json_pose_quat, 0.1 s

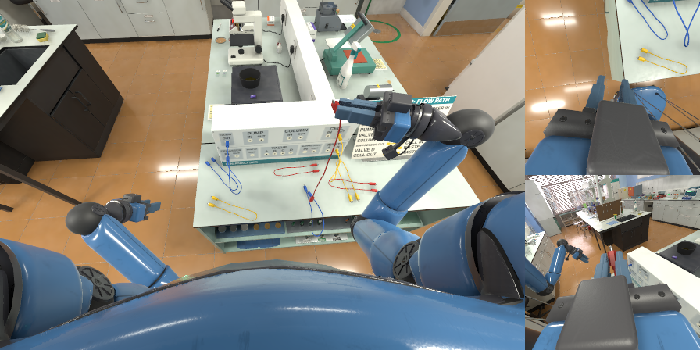R 423 -206 1370, 42 90 -9, 91 -42 0, 14. L 377 359 1027, 47 -14 -87, -29 -96 0, 30. Base. Camera 97 -5 1670, 50 -4 -87, -8 -100 0
{"right": {"position": [0.423, -0.206, 1.370], "rotation": [0.363, -0.623, -0.395, -0.570], "gripper": 0.014}, "left": {"position": [0.377, 0.359, 1.027], "rotation": [0.037, 0.956, -0.144, 0.254], "gripper": 0.030}, "base": [0.000, 0.000, 0.000]}

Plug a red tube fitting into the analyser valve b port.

{"right": {"position": [0.423, -0.206, 1.371], "gripper": 0.000}}
